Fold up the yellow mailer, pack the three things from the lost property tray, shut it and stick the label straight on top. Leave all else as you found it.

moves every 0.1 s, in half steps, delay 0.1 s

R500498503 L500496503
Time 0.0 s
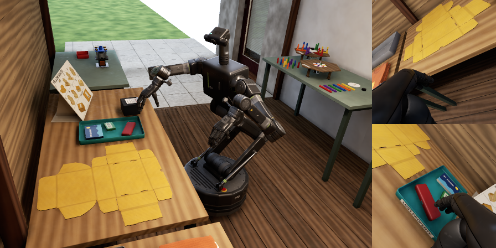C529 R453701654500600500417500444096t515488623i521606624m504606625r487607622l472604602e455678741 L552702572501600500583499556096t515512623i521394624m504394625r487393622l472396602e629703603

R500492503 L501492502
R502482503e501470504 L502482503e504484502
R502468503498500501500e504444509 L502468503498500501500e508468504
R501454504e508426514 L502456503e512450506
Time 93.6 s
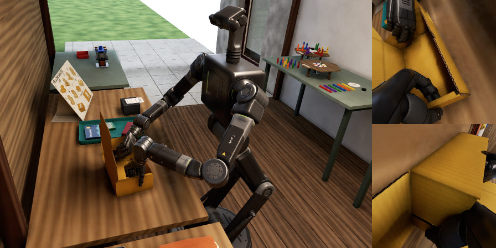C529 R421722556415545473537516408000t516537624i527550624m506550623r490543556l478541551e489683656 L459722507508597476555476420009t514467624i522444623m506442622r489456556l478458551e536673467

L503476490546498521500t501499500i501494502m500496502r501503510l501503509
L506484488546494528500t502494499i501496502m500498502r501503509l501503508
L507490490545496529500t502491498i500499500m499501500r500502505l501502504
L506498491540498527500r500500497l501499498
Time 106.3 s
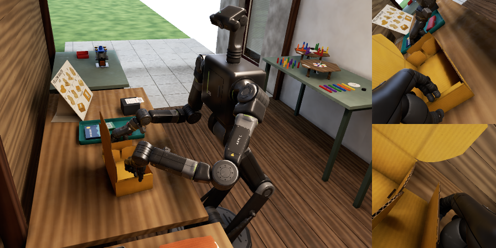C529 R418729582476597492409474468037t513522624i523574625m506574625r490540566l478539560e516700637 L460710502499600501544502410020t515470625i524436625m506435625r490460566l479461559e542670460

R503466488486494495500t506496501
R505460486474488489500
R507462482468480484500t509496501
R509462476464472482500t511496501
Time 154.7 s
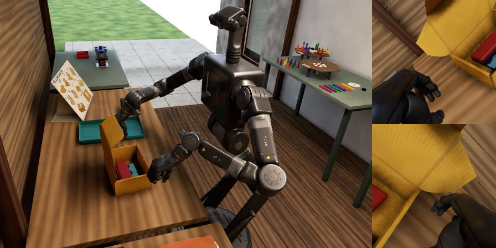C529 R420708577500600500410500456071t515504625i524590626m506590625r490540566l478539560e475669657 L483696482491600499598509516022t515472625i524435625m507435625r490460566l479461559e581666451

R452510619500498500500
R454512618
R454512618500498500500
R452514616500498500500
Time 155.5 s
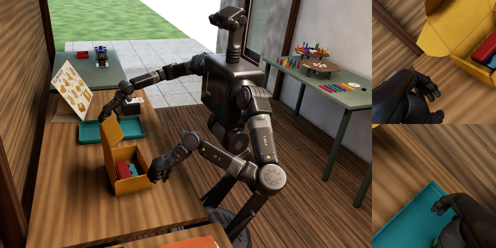C529 R402713624500600499412500453071t515504625i524590626m506590625r490540566l478539560e484653682 L483696482491600499598509516022t515472625i524435625m507435625r490460566l479461559e581666451

R456514608
R471508572501498502500
hold
hold
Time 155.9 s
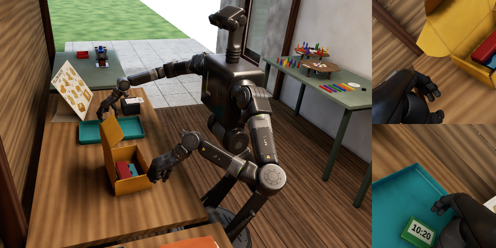C529 R395716643500600499412500452071t515504625i524590626m506590625r490540566l478539560e485651684 L483696482491600499598509516022t515472625i524435625m507435625r490460566l479461559e581666451

hold
hold
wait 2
R502500496
hold
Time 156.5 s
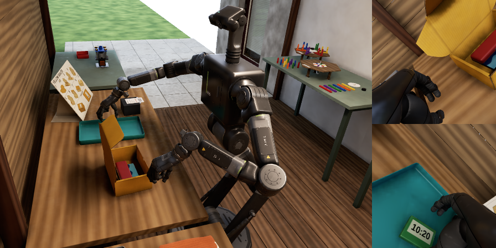C529 R395716642500600500412500452071t515504625i524590626m506590625r490540566l478539560e485651684 L483696482491600499598509516022t515472625i524435625m507435625r490460566l479461559e581666451

hold
hold
R498536501
R497570502500502500500e494528479
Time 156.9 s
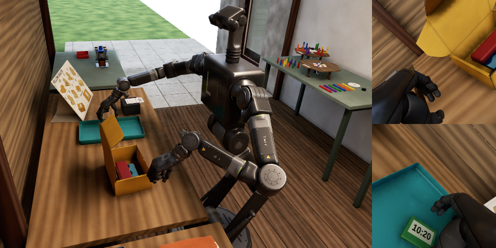C529 R395716642500600500412500452071t515504625i524590626m506590625r490540566l478539560e485651684 L483696482491600499598509516022t515472625i524435625m507435625r490460566l479461559e581666451

R500570500
R497536500
R502520499
R502516499
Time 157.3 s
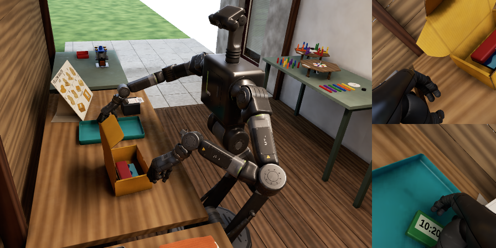C529 R394727642500600500412500453071t515504625i524590626m506590625r490540566l478539560e484655680 L483696482491600499598509516022t515472625i524435625m507435625r490460566l479461559e581666451

R502510499
hold
hold
Rt500502500i500499500m500497501
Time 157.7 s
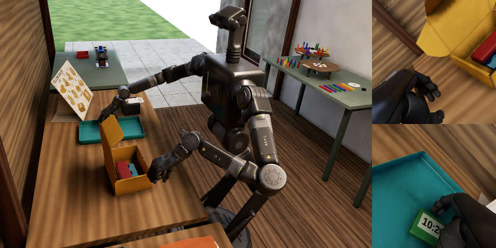C529 R394730642500600500412500453071t515503625i524590626m506590625r490540566l478539560e484657680 L484696482491600499598509516022t515472625i524435625m507435625r490460566l479461559e581666451

Rt500507500i500493500m500492501
Rt500511500i500489500m500488501
Rt500511500i500489500m500488500
Rt500510500i500489500m500488500
Rt500510500i500495500m500494500
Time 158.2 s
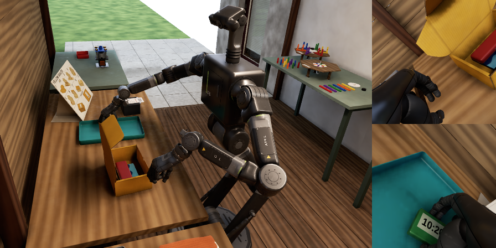C529 R394729642499600500412499453052t515511625i524579626m506579626r490540566l478539560e484657680 L484696482491600499598509516022t515472625i524435625m507435625r490460566l479461559e581666451

Rt500501500m500498500
Rt500506499i499496499m500497499r500500499l501500499
Rt501514498i499492498m500493498r500500497l501500497
Rt501521497i499490498m500491497
Rr500500497
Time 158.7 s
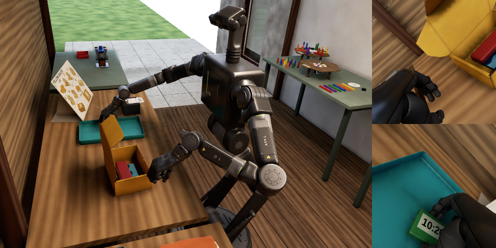C529 R394729642500600500412500453048t515512624i524575625m506575625r490540564l479539558e484657680 L483696482491600499598509516022t515472625i524435625m507435625r490460566l479461559e581666451

Rt501522496i499489498m500490497r500500497l501500497
Rm500490498
Rr500500497
Rr500500497l500500498
hold
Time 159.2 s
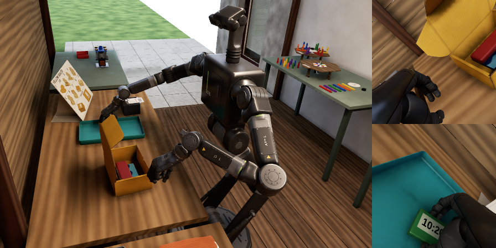C529 R394729642500600500412500453047t515513624i524574625m506575625r490540560l479539555e484657680 L484696482491600499598509516022t515472625i524435625m507435625r490460566l479461559e581666451

R502478496
R502432493r500501498l500501498
R511402474
R528408444
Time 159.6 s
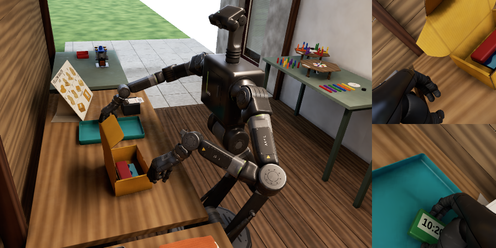C529 R395725642500600500412500453047t515513624i524575625m506575625r491540558l479539553e485654681 L483696482491600499598509516022t515472625i524435625m507435625r490460566l479461559e581666451

R544436412500502500500t502522497r499501499l500501499
R547452397
R548464391500504500500
R548466388r500502499l500501500
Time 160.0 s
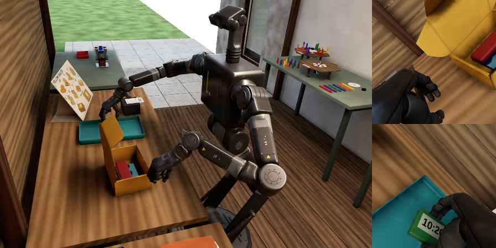C529 R401711628499600500411499454047t515513624i524575625m506575625r490541556l478541551e485650684 L484696482491600499598509516022t515472625i524435625m507435625r490460566l479461559e581666451

R550466390499502498500
R551466391499502498500
R551466391
R550468390500504500500
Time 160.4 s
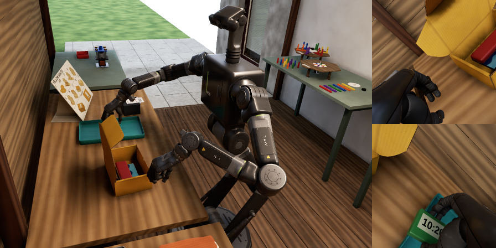C529 R410704606500600500411500455047t515513624i524575625m506575625r490543556l478542551e482655678 L483696482491600499598509516022t515472625i524435625m507435625r490460566l479461559e581666451

R550474390e465536431
R548482388e465536424
R548490388500502500500e468538414
R548500388e474542406
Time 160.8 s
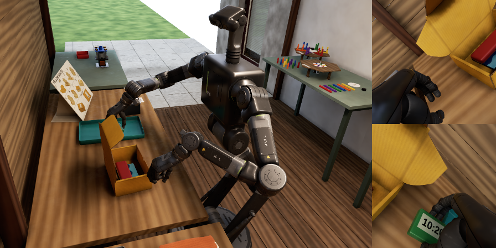C529 R420699584500600500410500457047t515513624i524575625m506575625r490543556l478542551e475663665 L483696482491600499598509516022t515472625i524435625m507435625r490460566l479461559e581666451

R548506388500502500500e480538400
R548510388500502500500e484536396
R547510387500502500500e489530393
R547510387500502500500e495526391
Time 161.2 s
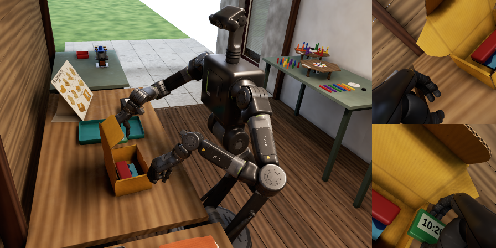C529 R429700561500600500409500459047t515513624i524575625m506575625r490543556l478542551e470670646 L483696482491600499598509516022t515472625i524435625m507435625r490460566l479461559e581666451

R546510388e501520392
R547516389e506516392
R532538406e513516415
R509570433e521518442
